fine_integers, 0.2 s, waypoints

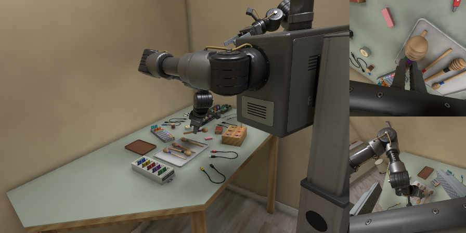R 394 -45 506, 33 88 -35, 93 -36 -4, 110. L 479 130 97, 47 -4 -88, -53 78 -32, 10. Base. Camera -371 644 543, 85 -40 -34, -46 -88 -11
39442,-4529,50571,-17872,-11795,-12023,11000,47850,13034,9750,-8648,25341,-2732,964,0,0,0

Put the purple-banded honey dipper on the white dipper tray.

39434,-4557,50549,-17867,-11794,-12023,11000,49185,15201,6742,-5758,24931,-88,0,0,2,1
